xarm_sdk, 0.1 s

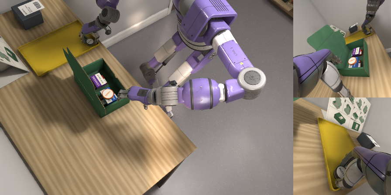R 448 -186 21, 0 0 -100, 88 -48 0, 38, tips 15 20 124, 21 74 125, 4 72 126, -12 71 122. L 430 291 153, 11 -13 -99, -65 74 -17, 96, tips 15 13 123, 21 -102 125, 4 -107 125, -13 -107 122. Base. Camera 758 765 1201, -32 -39 -87, -88 45 13
right.set_servo_cartesian([447.9, -185.6, 20.9, 179.9, -0.2, 61.4])
right.set_gripper_position(336)
right.move_thumb(15.1, 20.2, 124.4)
right.move_index(20.8, 73.9, 125.1)
right.move_middle(3.8, 72.2, 125.6)
right.move_ring(-12.1, 70.6, 121.5)
left.set_servo_cartesian([430.3, 291.2, 153.2, -170.2, 0.0, -138.7])
left.set_gripper_position(850)
left.move_thumb(14.8, 12.7, 122.8)
left.move_index(20.7, -101.6, 125.5)
left.move_middle(3.8, -106.7, 125.0)
left.move_ring(-12.5, -107.2, 121.7)
base.move(0.0, 0.0, 0.0)

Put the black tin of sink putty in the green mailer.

right.set_gripper_position(190)
right.move_thumb(16.1, 33.2, 122.4)
right.move_index(20.8, 67.9, 124.2)
right.move_middle(3.8, 69.2, 124.7)
right.move_ring(-12.2, 68.4, 121.5)
left.set_servo_cartesian([430.2, 291.3, 153.1, -170.2, 0.0, -138.7])
left.move_thumb(14.9, 12.7, 122.8)
left.move_index(20.9, -105.3, 124.2)
left.move_middle(3.8, -105.8, 124.7)
left.move_ring(-12.4, -106.7, 121.7)
base.move(-0.1, 0.1, 0.0)
